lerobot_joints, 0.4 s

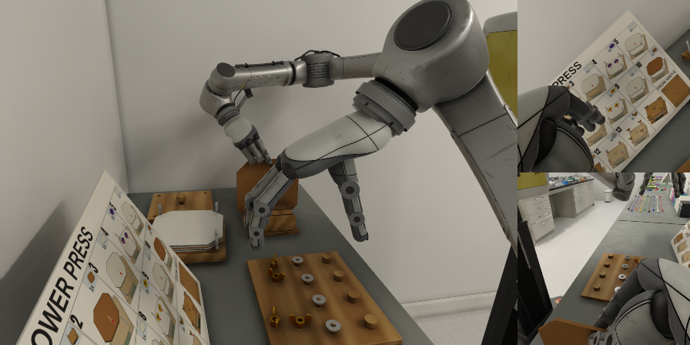R joints 63 61 -61 84 133 -96 -50, 532 -290 184, -57 -8 -82, -13 99 0, 0, tips 17 41 134, 18 58 135, 7 47 80, -11 43 71. L joints 35 43 -26 145 38 -116 62, 520 218 258, 0 0 -100, -100 0 0, 104, tips 9 10 133, 25 -112 135, 6 -113 135, -11 -113 131. Torso joints 737. Base. Camera 599 571 454, -5 -94 -33, -100 5 2
{"right_j1.pos": 63.2, "right_j2.pos": 60.8, "right_j3.pos": -61.4, "right_j4.pos": 83.9, "right_j5.pos": 132.6, "right_j6.pos": -95.8, "right_j7.pos": -49.8, "right_grip.pos": 0, "right_thumb_x.pos": 17.0, "right_thumb_y.pos": 41.2, "right_thumb_z.pos": 134.1, "right_index_x.pos": 18.0, "right_index_y.pos": 57.6, "right_index_z.pos": 135.5, "right_middle_x.pos": 6.8, "right_middle_y.pos": 46.7, "right_middle_z.pos": 79.9, "right_ring_x.pos": -10.7, "right_ring_y.pos": 43.3, "right_ring_z.pos": 70.7, "left_j1.pos": 34.8, "left_j2.pos": 43.3, "left_j3.pos": -25.7, "left_j4.pos": 144.5, "left_j5.pos": 37.6, "left_j6.pos": -115.7, "left_j7.pos": 62.1, "left_grip.pos": 100, "left_thumb_x.pos": 8.8, "left_thumb_y.pos": 10.0, "left_thumb_z.pos": 133.1, "left_index_x.pos": 24.9, "left_index_y.pos": -112.4, "left_index_z.pos": 134.9, "left_middle_x.pos": 6.5, "left_middle_y.pos": -112.6, "left_middle_z.pos": 135.3, "left_ring_x.pos": -11.3, "left_ring_y.pos": -113.2, "left_ring_z.pos": 131.3, "t1.pos": 736.7, "forward.pos": 0.0, "left.pos": 0.0, "turn_left.pos": 0.0}

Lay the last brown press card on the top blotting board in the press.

{"right_j1.pos": 64.2, "right_j2.pos": 62.0, "right_j3.pos": -60.5, "right_j4.pos": 85.0, "right_j5.pos": 133.8, "right_j6.pos": -96.7, "right_j7.pos": -48.2, "right_grip.pos": 0, "right_thumb_x.pos": 19.0, "right_thumb_y.pos": 59.7, "right_thumb_z.pos": 127.2, "right_index_x.pos": 21.4, "right_index_y.pos": 38.6, "right_index_z.pos": 127.5, "right_middle_x.pos": 6.8, "right_middle_y.pos": 46.7, "right_middle_z.pos": 75.0, "right_ring_x.pos": -10.7, "right_ring_y.pos": 43.4, "right_ring_z.pos": 65.4, "left_j1.pos": 34.8, "left_j2.pos": 43.3, "left_j3.pos": -25.6, "left_j4.pos": 144.6, "left_j5.pos": 37.6, "left_j6.pos": -115.7, "left_j7.pos": 62.1, "left_grip.pos": 100, "left_thumb_x.pos": 8.8, "left_thumb_y.pos": 10.0, "left_thumb_z.pos": 133.1, "left_index_x.pos": 24.9, "left_index_y.pos": -112.4, "left_index_z.pos": 134.9, "left_middle_x.pos": 6.5, "left_middle_y.pos": -112.6, "left_middle_z.pos": 135.3, "left_ring_x.pos": -11.3, "left_ring_y.pos": -113.2, "left_ring_z.pos": 131.3, "t1.pos": 736.8, "forward.pos": 0.0, "left.pos": 0.0, "turn_left.pos": 0.0}
